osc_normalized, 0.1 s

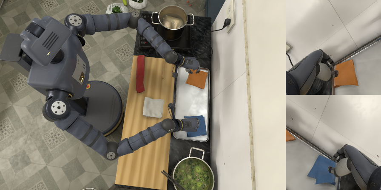R 751 -174 865, 31 18 -93, 94 9 33, 12, tips 15 28 125, 15 66 126, 6 44 75, -10 40 66, -21 39 59. L 756 140 872, 35 0 -94, -94 -4 -35, 7, tips 15 -31 124, 15 -62 126, 6 -44 74, -10 -40 66, -21 -39 60. Base. Camera 473 -404 2007, -2 31 -95, 100 9 1

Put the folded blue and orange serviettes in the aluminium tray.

[-0.003, 0.012, -0.034, -0.027, 0.017, 0.081, 0.34, 0.000, 0.000, 0.000, 0.000, 0.000, 0.000, 0.000, 0.000, 0.000, 0.000, 0.000, 0.000, 0.000, 0.000, 0.000, 0.000, 0.000, 0.000, 0.000, 0.000, 0.000, 0.85, 0.000, 0.000, 0.000, 0.000, 0.000, 0.000, 0.000, 0.000, 0.000, 0.000, 0.000, 0.000, 0.000, 0.000, 0.000, 0.000, 0.000, 0.000]
